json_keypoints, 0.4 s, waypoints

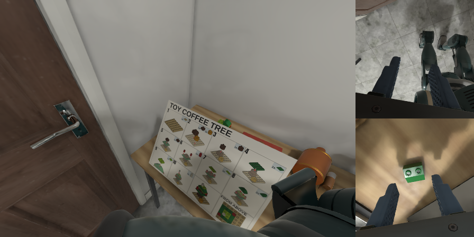R -1 -729 58, 0 1 -100, -7 -100 -1, 49. L 283 274 489, 0 -1 -100, -11 -99 1, 42. Base. Camera 108 -31 554, 71 -28 -65, -37 -93 0
{"right": {"points": [-1.5, -729.9, 177.9, 1.4, -694.8, 58.2, -3.3, -763.2, 57.6]}, "left": {"points": [282.8, 275.0, 609.5, 279.3, 243.3, 489.8, 286.3, 304.4, 489.2]}, "base": [0.0, 0.0, 0.000]}

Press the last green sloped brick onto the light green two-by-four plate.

{"right": {"points": [2.0, -731.0, 146.2, 5.0, -696.0, 26.5, -0.2, -764.4, 26.0]}, "left": {"points": [282.7, 274.1, 609.4, 279.6, 242.4, 489.7, 285.7, 303.6, 489.2]}, "base": [-0.3, 0.0, 0.000]}
